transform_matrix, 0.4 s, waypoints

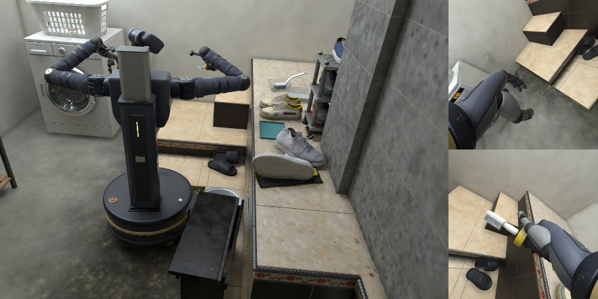R 520 -376 834, 17 -11 -98, 89 -41 20, 0, tips 66 96 78, 21 45 90, 5 41 84, -11 40 79, -29 45 71. L 490 240 836, 0 0 -100, -87 49 0, 50, tips 15 -14 124, 23 -79 125, 6 -79 125, -10 -40 66, -22 -39 60. Base. Camera -1602 -282 1564, 85 -8 -53, -6 -100 6
right matrix: 0.420 0.891 0.171 0.520 0.907 -0.406 -0.110 -0.376 -0.029 0.202 -0.979 0.834; gripper: 0.000; thumb: 0.066 0.096 0.078; index: 0.021 0.045 0.090; middle: 0.005 0.041 0.084; ring: -0.011 0.040 0.079; little: -0.029 0.045 0.071
left matrix: -0.493 -0.870 -0.001 0.490 -0.870 0.493 0.002 0.240 -0.001 0.002 -1.000 0.836; gripper: 0.050; thumb: 0.015 -0.014 0.124; index: 0.023 -0.079 0.125; middle: 0.006 -0.079 0.125; ring: -0.010 -0.040 0.066; little: -0.022 -0.039 0.060
base: 0.000 0.000 0.000

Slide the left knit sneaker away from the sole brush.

right matrix: 0.420 0.891 0.171 0.520 0.907 -0.406 -0.110 -0.376 -0.029 0.201 -0.979 0.834; thumb: 0.064 0.095 0.080; index: 0.021 0.044 0.085; middle: 0.005 0.040 0.078; ring: -0.011 0.039 0.074; little: -0.029 0.045 0.070
left thumb: 0.015 -0.015 0.124; little: -0.021 -0.039 0.059
base: -0.007 0.000 -0.012
